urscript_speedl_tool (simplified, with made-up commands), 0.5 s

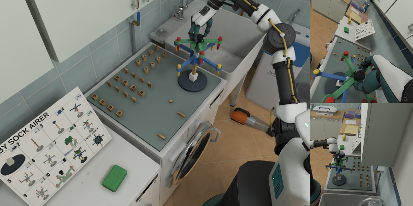R 205 738 963, 0 100 0, -87 0 -50, 42, tips 15 18 124, 24 75 126, 7 75 125, -10 40 66, -21 39 60. Base. Camera 1901, 0 79 62, 100 0 0

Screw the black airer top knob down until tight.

speedl(in_tool([-0.003, 0.002, 0.001, 0.00, 0.00, 0.04]), a=5)
rq_move(188)
set_thumb([0.000, 0.016, 0.000])
set_index([-0.001, -0.023, 0.001])
set_middle([0.000, -0.015, 0.000])
set_ring([0.000, 0.000, 0.000])
set_little([0.000, 0.000, 0.000])
set_base([0.000, 0.000, 0.000])
